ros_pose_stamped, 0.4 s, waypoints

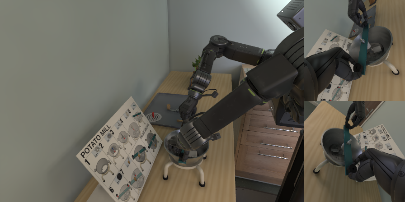R 452 124 994, -1 -2 -100, 50 86 -2, 11, tips 10 23 104, 14 55 105, 6 37 56, -8 34 51, -18 33 46. L 443 335 994, 2 -1 -100, -66 75 -1, 12, tips 12 -20 105, 13 -53 105, 6 -37 57, -8 -34 52, -17 -34 47. Base. Camera 340 841 1498, 33 -82 -47, -94 -33 -7
right_pose: {position: {x: 0.4516, y: 0.1236, z: 0.9936}, orientation: {x: -0.260, y: -0.965, z: 0.011, w: 0.001}}
right_gripper: {position: 0.0107}
right_thumb: {thumb_x: 0.0095, thumb_y: 0.0228, thumb_z: 0.1040}
right_index: {index_x: 0.0138, index_y: 0.0555, index_z: 0.1051}
right_middle: {middle_x: 0.0057, middle_y: 0.0367, middle_z: 0.0562}
right_ring: {ring_x: -0.0084, ring_y: 0.0337, ring_z: 0.0512}
right_little: {little_x: -0.0177, little_y: 0.0331, little_z: 0.0461}
left_pose: {position: {x: 0.4428, y: 0.3349, z: 0.9944}, orientation: {x: -0.351, y: 0.936, z: -0.006, w: 0.006}}
left_gripper: {position: 0.0122}
left_thumb: {thumb_x: 0.0116, thumb_y: -0.0202, thumb_z: 0.1046}
left_index: {index_x: 0.0127, index_y: -0.0531, index_z: 0.1052}
left_middle: {middle_x: 0.0058, middle_y: -0.0368, middle_z: 0.0573}
left_ring: {ring_x: -0.0080, ring_y: -0.0339, ring_z: 0.0518}
left_little: {little_x: -0.0174, little_y: -0.0340, little_z: 0.0466}
base: {forward: 0.0000, left: 0.0000, turn_left: 0.000}

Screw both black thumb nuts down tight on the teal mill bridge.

right_pose: {position: {x: 0.4513, y: 0.1239, z: 0.9951}, orientation: {x: -0.543, y: -0.840, z: 0.000, w: 0.001}}
right_gripper: {position: 0.0000}
right_thumb: {thumb_x: 0.0154, thumb_y: 0.0399, thumb_z: 0.0990}
right_index: {index_x: 0.0148, index_y: 0.0395, index_z: 0.1001}
right_middle: {middle_x: 0.0057, middle_y: 0.0367, middle_z: 0.0541}
right_ring: {ring_x: -0.0083, ring_y: 0.0337, ring_z: 0.0488}
right_little: {little_x: -0.0178, little_y: 0.0341, little_z: 0.0437}
left_pose: {position: {x: 0.4387, y: 0.3379, z: 0.9939}, orientation: {x: -0.053, y: 0.999, z: 0.000, w: 0.001}}
left_gripper: {position: 0.0000}
left_thumb: {thumb_x: 0.0147, thumb_y: -0.0386, thumb_z: 0.0997}
left_index: {index_x: 0.0153, index_y: -0.0372, index_z: 0.0995}
left_middle: {middle_x: 0.0058, middle_y: -0.0368, middle_z: 0.0543}
left_ring: {ring_x: -0.0079, ring_y: -0.0338, ring_z: 0.0486}
left_little: {little_x: -0.0177, little_y: -0.0338, little_z: 0.0435}
base: {forward: 0.0001, left: -0.0001, turn_left: -0.001}
